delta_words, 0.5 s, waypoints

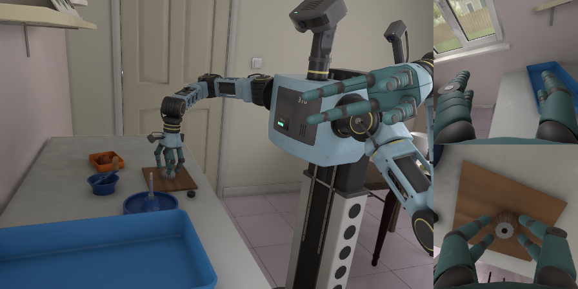R -145 449 1064, -6 100 -6, -66 1 75, 44, tips 19 -32 130, 19 29 130, -19 29 130, -19 -29 130. L 177 71 418, -87 22 -43, -37 26 89, 112, tips 19 66 131, 19 -66 131, -19 -66 131, -19 66 131. Base. Camera 495, 2 31 95, 100 -7 0

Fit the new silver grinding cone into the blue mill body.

R right 1 down 25 tipaway 3 tipright 3 open 12t500496501i500508500m500508500r500493501 L right 1 B500500500
